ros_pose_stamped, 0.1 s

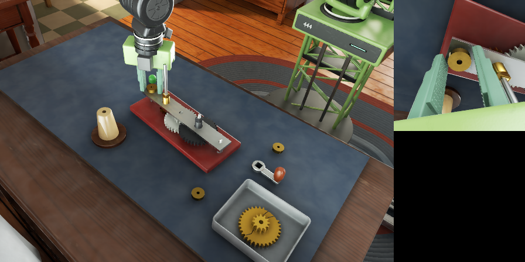R 906 -109 67, 0 0 -100, -57 82 0, 35. Camera 1302 413 606, -51 -46 -73, -71 71 5
pose: {position: {x: 0.9062, y: -0.1091, z: 0.0669}, orientation: {x: 0.297, y: -0.955, z: -0.001, w: 0.000}}
gripper: {position: 0.0346}

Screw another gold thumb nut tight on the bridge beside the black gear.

pose: {position: {x: 0.9061, y: -0.1091, z: 0.0919}, orientation: {x: 0.297, y: -0.955, z: -0.001, w: 0.000}}
gripper: {position: 0.0340}
